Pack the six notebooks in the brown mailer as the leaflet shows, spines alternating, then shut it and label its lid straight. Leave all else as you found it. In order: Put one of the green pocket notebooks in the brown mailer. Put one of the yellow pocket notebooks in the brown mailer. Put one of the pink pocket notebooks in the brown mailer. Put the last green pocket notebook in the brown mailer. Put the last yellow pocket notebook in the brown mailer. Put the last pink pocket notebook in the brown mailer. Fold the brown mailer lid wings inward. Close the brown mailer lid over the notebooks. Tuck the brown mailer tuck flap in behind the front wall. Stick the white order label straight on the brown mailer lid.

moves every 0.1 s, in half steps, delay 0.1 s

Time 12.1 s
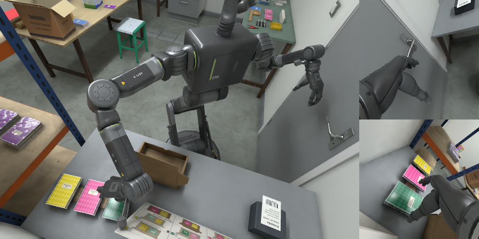C553 R457698294499600506402498519096t515488623i524605624m506606625r490540566l479539559e451614348 L682663418500600500463500593096t515512623i521394624m504394625r487393622l472396602e655667494

R502554494498502499500
R503538499
R502518501
hold
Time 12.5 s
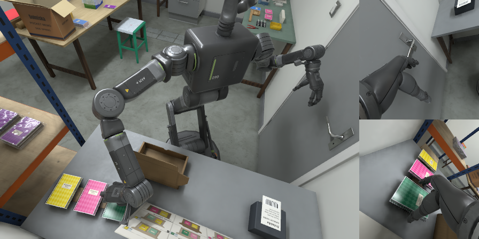C553 R457709293500600506402499520096t515488623i524605624m506606625r490540566l479539559e455619345 L682663418500600500463500593096t515512623i521394624m504394625r487393622l472396602e655667494

R501498498
Rt500503501i500494501m500497500
Rt500508501i500492501m500492500
Rt500511501i500493501m500489500
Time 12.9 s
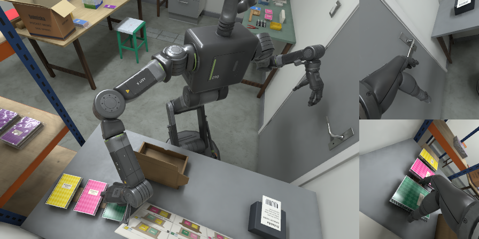C553 R457710293500600505402499520096t515489623i524602625m506605625r490540566l479539559e455619345 L682663418500600500463500593096t515512623i521394624m504394625r487393622l472396602e655667494

Rt500506500i500495500m500495500
Rt500499500i499500500m500499500
Rt500505501i500498500m500498500r500500499
Rt500509502i500497501m500497500r500500497l500501498
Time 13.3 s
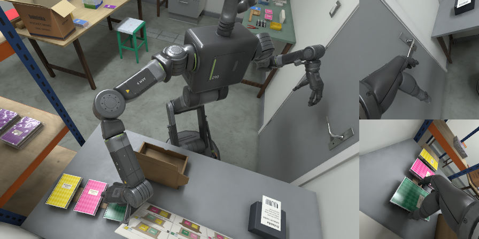C553 R457710293500600505402499520089t515494624i523598625m506598625r490540566l479539559e455619345 L682663418500600500463500593096t515512623i521394624m504394625r487393622l472396602e655667494

Rt500512502i500494501m500495500l500500497
Rt500510501m500495500r500500497
Rt500510501i500494501m500494500r500500497l500500498
Rt501512501i500494501r500500497l501501498
Rt501513501i499493501m500494500r500500497l501501498
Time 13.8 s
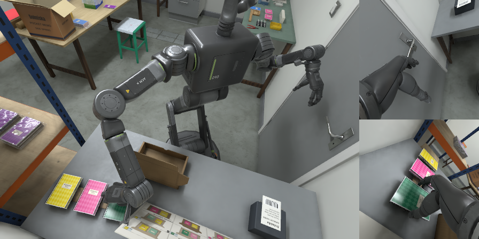C553 R457710293500600505402499520084t515497625i524596626m506596625r490540562l479539556e455619345 L682663418500600500463500593096t515512623i521394624m504394625r487393622l472396602e655667494

Rt501514501m500493500l500501498
R500494500t500515501i499492501m500492500r500501498l500501498
R500482500t500516501i500491501r500501498
R500460500500496500500t500518501m500491500l500501498
R497436501500492500500r499501498
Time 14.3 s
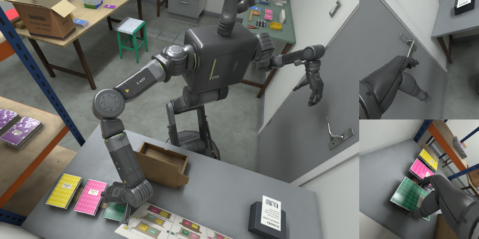C553 R457709293500600505402499520083t515498625i523596626m506596625r490541559l479541553e454619346 L682663418500600500463500593096t515512623i521394624m504394625r487393622l472396602e655667494

R490412509500480500500
R480392518500460500500
R481380527500442500500t501518501i499491501r500501499l500500499
R489378534502430501500
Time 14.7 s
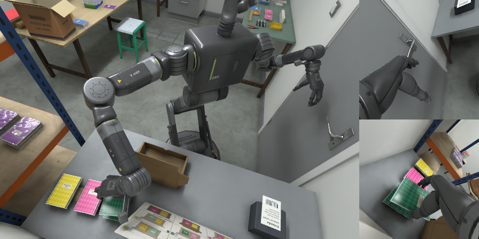C553 R455691295500600505400499504083t515498625i524596626m506596625r490542557l478542552e445614355 L682664418500600500463500593096t515512623i521394624m504394625r487393622l472396602e655667494

R500382537502424501500
R511388539500422500500
R523398539500422500500e468536593
R534406539500420500500e476538581
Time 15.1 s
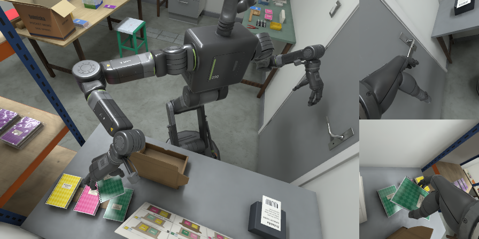C553 R454667303497600504412499453083t515498625i524596626m506596625r490542557l478542551e432616377 L682663418500600500463500593096t515512623i521394624m504394625r487393622l472396602e655667494

R545416539500420500500e488540564
R552426542502420501500
R560434543502422501500
R568444544500422500500
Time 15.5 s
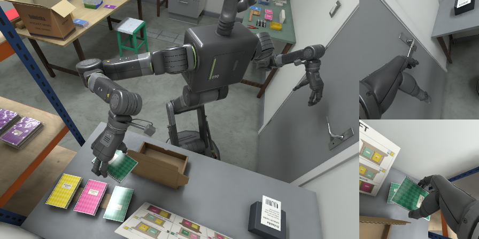C553 R462648312495600502453499412083t515498625i524596626m506596625r490542557l478542551e429624391 L682663418500600500463500593096t515512623i521394624m504394625r487393622l472396602e655667494

R577452545500420500500
R583464546500420500500e502516507
R590476544501422498500e500516500
R596490545503422499500e501506492
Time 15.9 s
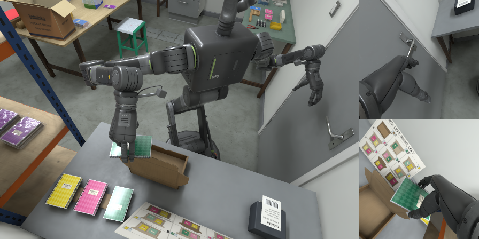C553 R477638322494600498508498400083t515498625i524596626m506596625r490542557l478542551e428627395 L682663418500600500463500593096t515512623i521394624m504394625r487393622l472396602e655667494

R601508544502422501500e502498490
R603530543503422499500e502496490
R602554541503424499500e498498493
R591576536503432499500
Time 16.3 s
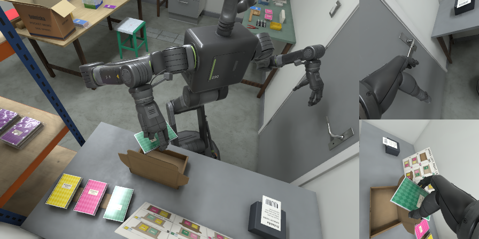C553 R497640332495600495561499420083t515498625i524596626m506596625r490542557l478542551e429627393 L682663418500600500463500593096t515512623i521394624m504394625r487393622l472396602e655667494

R574596529503442499500
R557614520503452499500
R532624511501462498500e498496506
R509628504501474498500e499500508
